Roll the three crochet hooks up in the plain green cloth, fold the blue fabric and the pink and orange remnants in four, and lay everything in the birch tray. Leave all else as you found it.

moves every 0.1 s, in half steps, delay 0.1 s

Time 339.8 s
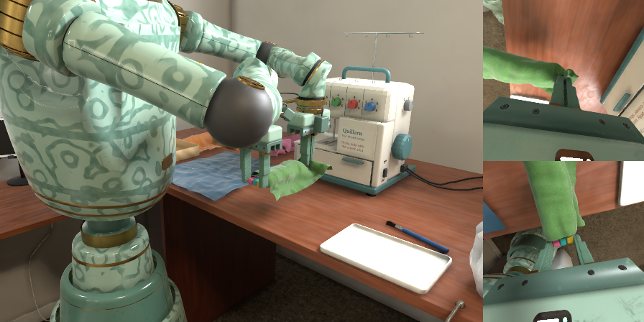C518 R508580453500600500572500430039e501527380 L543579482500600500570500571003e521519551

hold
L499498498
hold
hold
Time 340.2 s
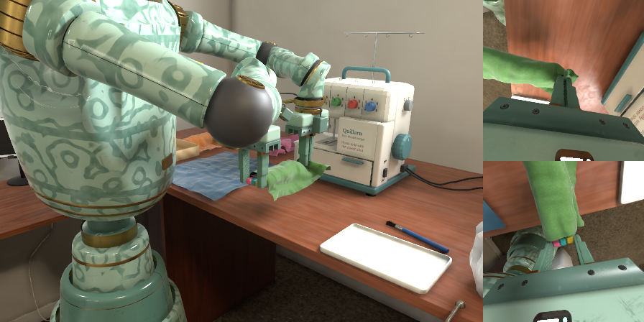C518 R508580453500600500572500430039e501527380 L543578482500600500570500572003e522519551

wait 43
B500500501
B500500503
B499501506
B499501508
B499501510
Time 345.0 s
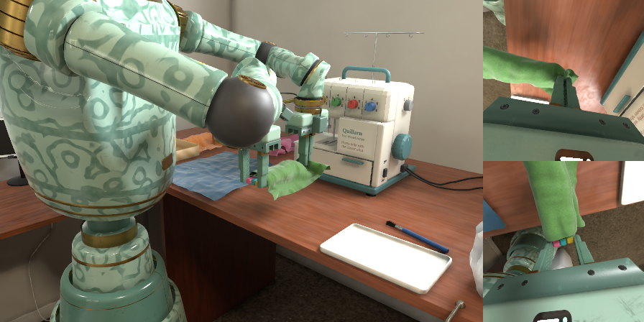C518 R508580454500600500572500431039e502527381 L542578484500600500569500572003e520519553

B499501513
B499501515
B499502516
B499502516
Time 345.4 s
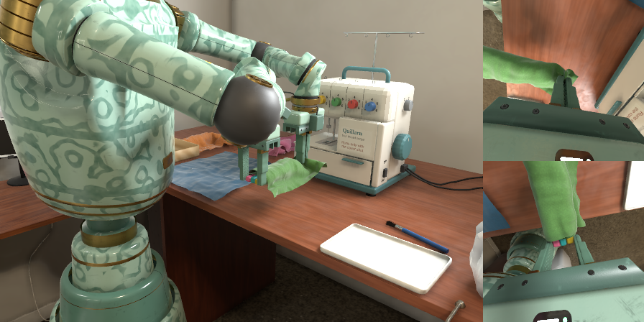C518 R508580458500600500575500434039e505527385 L541578489500600500566500575003e516519558

B499502516
B498501517
B498501517
B499502516
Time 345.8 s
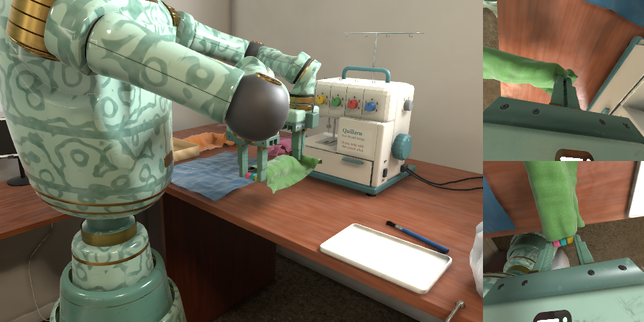C518 R507580463500600500578500438039e508527390 L539579495500600500562500578003e510519563

B499502514
B499501512
B499501511
B499501509
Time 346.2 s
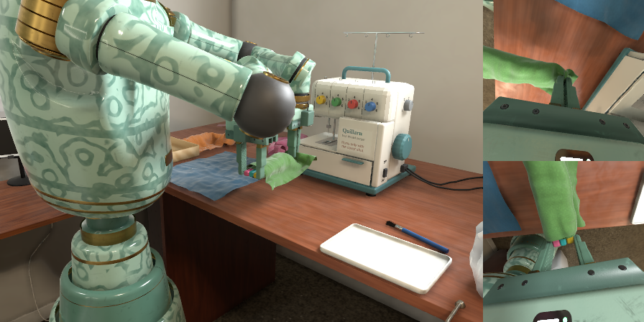C518 R507580467500600500581500441039e511527394 L537578501500600500559500581003e506519567

R500500500 B499501506
B500500503
B500500502
B500500502
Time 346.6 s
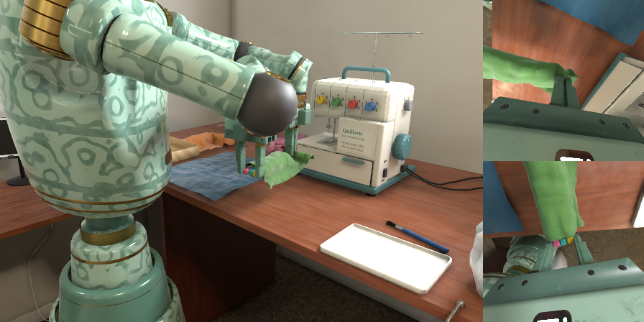C518 R507580468500600500582500442039e511527395 L536578503500600500558500582003e504519568

B500501504
B499501507
B499501510
B499501512
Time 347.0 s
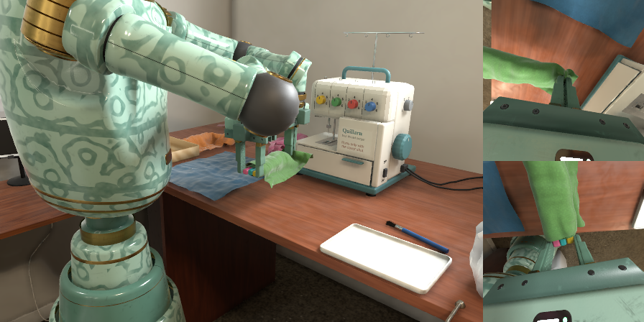C518 R506580470500600500583500444039e512527397 L535579505500600500556500583003e502519570

B499501514
B499501515
B499502516
B498502517
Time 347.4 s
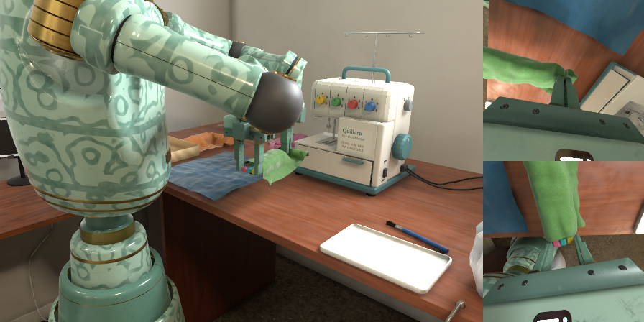C518 R506580474500600500585500447039e515527402 L533578510500600500553500585003e497519574

B498502517
B499501516
B499501516
B499501515
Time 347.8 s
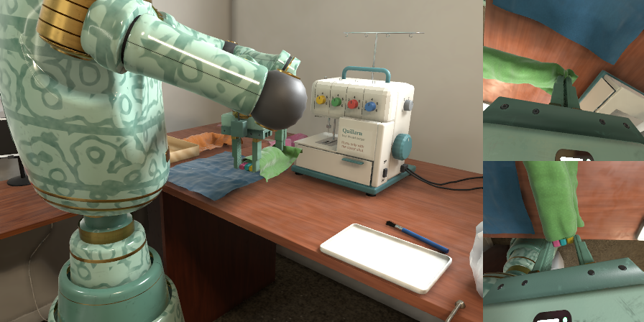C518 R504580479500600500587500452039e517527407 L530578516500600500549500587003e491519578

B499502513
B499501510
B499501508
B499501506
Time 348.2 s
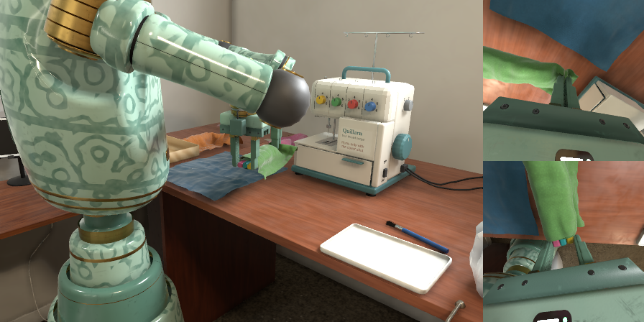C518 R503580482500600500589500455039e519527411 L528578521500600500545500589003e487519580

B500500504
hold
B500500502
B499501504
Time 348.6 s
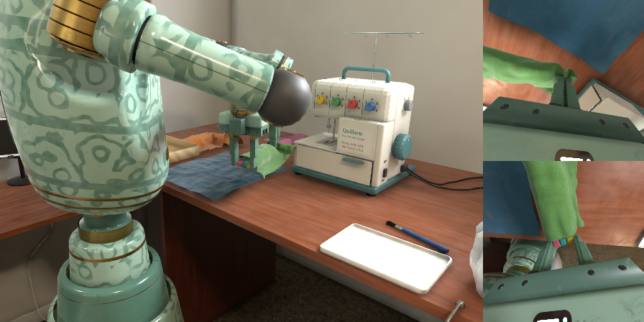C518 R503580483500600500590500456039e519527412 L527578522500600500544500590003e485519581

B499501507
B499501510
B499501512
B499501514
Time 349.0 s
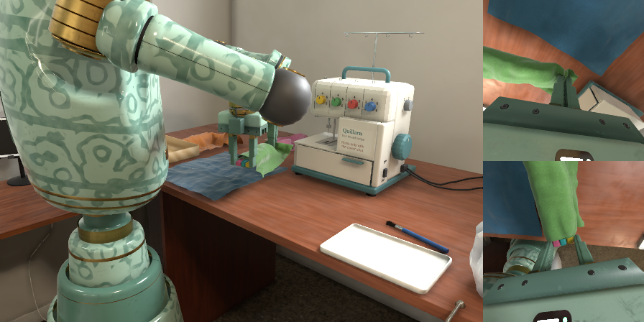C518 R502580485500600500591500458039e520527415 L525578524500600500542500591003e482519583

B499502515
B499502516
B499502517
B499501517
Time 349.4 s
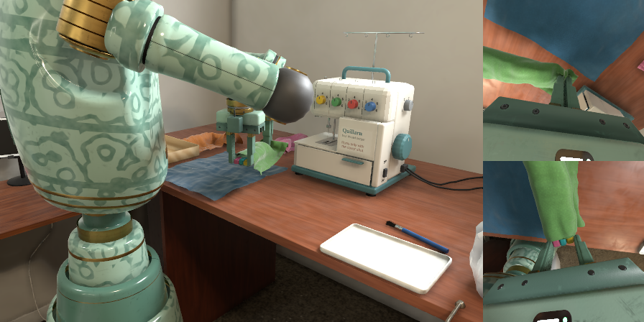C518 R501580490500600500592500462039e522527420 L522578530500600500538500592003e476519586

B498501517
B498502516
B499502515
B499501513
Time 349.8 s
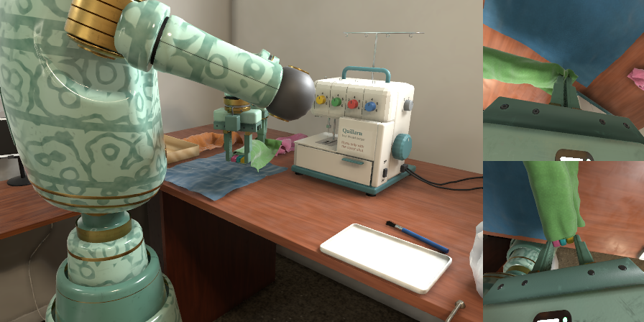C518 R499580494500600500594500467039e523527425 L518578535500600500534500594003e469519589

B499501512
B499501509
B500501507
B500501504
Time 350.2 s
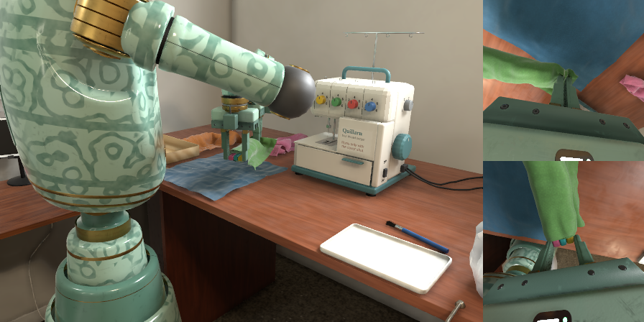C518 R497580497500600500595500469039e524527428 L515578538500600500531500595003e466519591

B500500502
B499500502
R499498498 B499500504
B500501506
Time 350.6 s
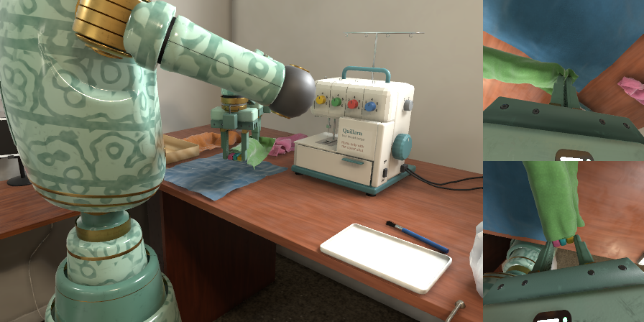C518 R497580497500600500596500471039e524527430 L514578539500600500530500596003e464519592

B500501509
B499501511
B499501513
B499501515
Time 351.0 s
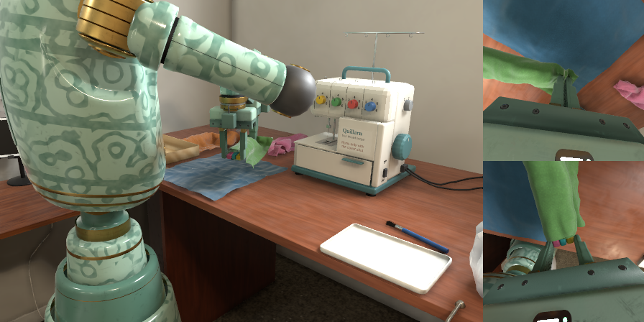C518 R496580500500600500596500473039e525527433 L512579542500600500527500596003e460519593

B498502516
B498502517
B499502517
B499501517
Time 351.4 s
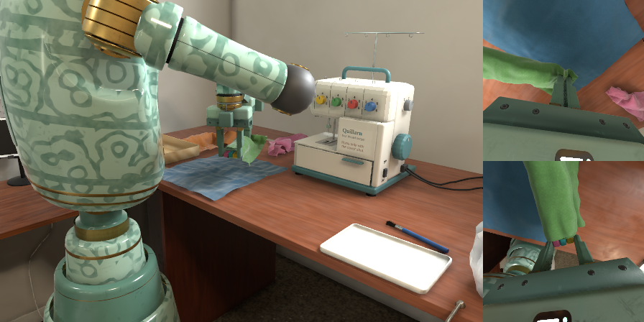C518 R493580504500600500598500478039e526527439 L507578547500600500522500597003e452519596

B499501516
B498502515
B499502513
B499501512
